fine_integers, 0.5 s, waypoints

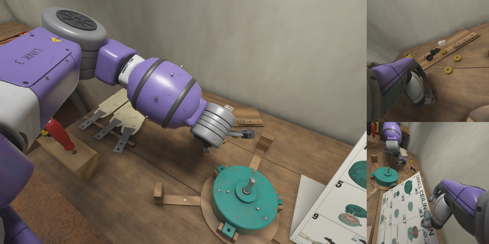R 463 -332 321, 0 0 -100, 61 79 0, 16, tips 17 25 106, 17 69 108, 6 44 74, -10 40 66. L 477 166 40, 0 0 -100, -80 -60 0, 10, tips 17 -27 106, 18 -62 107, 6 -44 74, -10 -40 65. Base. Head 32 47. Camera 161 43 491, 58 36 -73, 53 -85 0
46259,-33168,32149,10117,29713,39,1578,1671,2532,10616,1728,6870,10795,632,4350,7405,-986,4047,6601,47732,16644,4012,28036,-14103,22,1025,1688,-2746,10594,1791,-6184,10747,631,-4358,7350,-981,-4003,6543,0,0,0,5636,8194

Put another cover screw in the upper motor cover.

46277,-33180,32165,10121,29664,153,1606,1755,2432,10684,1732,6861,10789,634,4373,7261,-985,4047,6611,47819,16699,2412,28090,-14038,41,582,1716,-3113,10608,1738,-6203,10730,625,-4372,7404,-984,-4003,6582,-59,33,1,5595,8197
